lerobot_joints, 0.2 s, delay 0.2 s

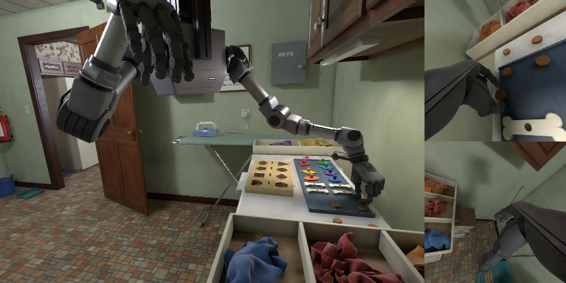R joints 36 42 127 48 -115 26, 486 -386 488, 0 0 -100, 100 0 0, 96, tips 15 -12 123, 26 105 124, 5 106 125, -16 106 122, -40 102 103. L joints 28 19 51 50 -57 -60, 579 384 30, 3 -1 -100, -82 58 -3, 21, tips 15 -21 124, 23 -72 126, 5 -43 74, -11 -40 66, -27 -38 60. Torso joints 792. Base. Camera 797 -548 460, -75 62 -22, 64 76 -5
{"right_j1.pos": 35.8, "right_j2.pos": 41.9, "right_j3.pos": 126.8, "right_j4.pos": 47.7, "right_j5.pos": -115.3, "right_j6.pos": 26.3, "right_grip.pos": 100, "right_thumb_x.pos": 15.0, "right_thumb_y.pos": -12.1, "right_thumb_z.pos": 123.1, "right_index_x.pos": 25.9, "right_index_y.pos": 105.4, "right_index_z.pos": 124.4, "right_middle_x.pos": 5.0, "right_middle_y.pos": 106.3, "right_middle_z.pos": 125.3, "right_ring_x.pos": -16.1, "right_ring_y.pos": 106.2, "right_ring_z.pos": 121.7, "right_little_x.pos": -39.7, "right_little_y.pos": 102.0, "right_little_z.pos": 103.2, "left_j1.pos": 28.5, "left_j2.pos": 19.2, "left_j3.pos": 50.6, "left_j4.pos": 50.1, "left_j5.pos": -57.0, "left_j6.pos": -60.2, "left_grip.pos": 22, "left_thumb_x.pos": 15.4, "left_thumb_y.pos": -21.1, "left_thumb_z.pos": 124.0, "left_index_x.pos": 22.7, "left_index_y.pos": -71.9, "left_index_z.pos": 125.5, "left_middle_x.pos": 5.0, "left_middle_y.pos": -43.3, "left_middle_z.pos": 74.0, "left_ring_x.pos": -11.3, "left_ring_y.pos": -40.0, "left_ring_z.pos": 66.1, "left_little_x.pos": -27.1, "left_little_y.pos": -38.0, "left_little_z.pos": 59.6, "t1.pos": 791.9, "forward.pos": 0.0, "left.pos": 0.0, "turn_left.pos": 0.0}

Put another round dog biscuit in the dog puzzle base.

{"right_j1.pos": 35.8, "right_j2.pos": 41.9, "right_j3.pos": 126.8, "right_j4.pos": 47.7, "right_j5.pos": -115.3, "right_j6.pos": 26.3, "right_grip.pos": 100, "right_thumb_x.pos": 15.0, "right_thumb_y.pos": -12.0, "right_thumb_z.pos": 123.1, "right_index_x.pos": 25.9, "right_index_y.pos": 105.4, "right_index_z.pos": 124.4, "right_middle_x.pos": 5.0, "right_middle_y.pos": 106.3, "right_middle_z.pos": 125.3, "right_ring_x.pos": -16.1, "right_ring_y.pos": 106.2, "right_ring_z.pos": 121.8, "right_little_x.pos": -39.7, "right_little_y.pos": 102.0, "right_little_z.pos": 103.2, "left_j1.pos": 29.4, "left_j2.pos": 19.0, "left_j3.pos": 48.4, "left_j4.pos": 50.3, "left_j5.pos": -56.3, "left_j6.pos": -60.8, "left_grip.pos": 14, "left_thumb_x.pos": 15.4, "left_thumb_y.pos": -24.9, "left_thumb_z.pos": 124.0, "left_index_x.pos": 22.4, "left_index_y.pos": -63.8, "left_index_z.pos": 125.6, "left_middle_x.pos": 5.0, "left_middle_y.pos": -43.3, "left_middle_z.pos": 73.9, "left_ring_x.pos": -11.3, "left_ring_y.pos": -40.0, "left_ring_z.pos": 66.2, "left_little_x.pos": -27.1, "left_little_y.pos": -38.0, "left_little_z.pos": 59.7, "t1.pos": 791.9, "forward.pos": -0.1, "left.pos": 0.1, "turn_left.pos": 0.0}
